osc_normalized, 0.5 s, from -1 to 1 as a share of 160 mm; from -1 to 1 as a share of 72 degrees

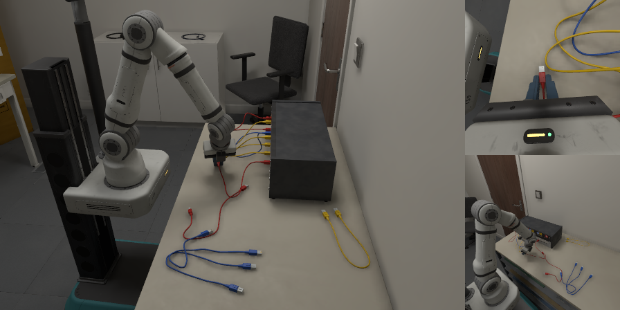R 394 80 22, -16 44 -89, 95 33 -1, 12. Base. Camera 629 -1067 745, -13 85 -51, 99 15 -1

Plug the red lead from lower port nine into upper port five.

[0.121, 0.146, 0.410, -0.070, -0.007, -0.372, 1.00, 0.000, 0.000, 0.000]
